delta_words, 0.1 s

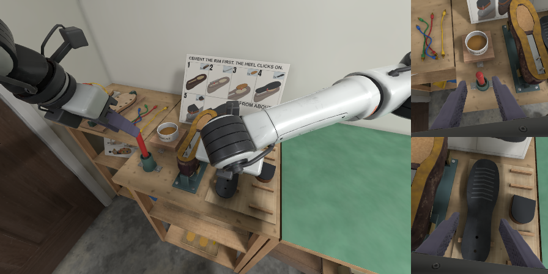R 73 377 287, 17 85 50, 94 0 -33, 76. L -206 265 314, 16 87 48, 95 1 -32, 48. Base. Head -6 43. Camera 1284, 0 68 73, 100 0 0

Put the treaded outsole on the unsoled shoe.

R down 5 away 1 tipaway 0 L right 0
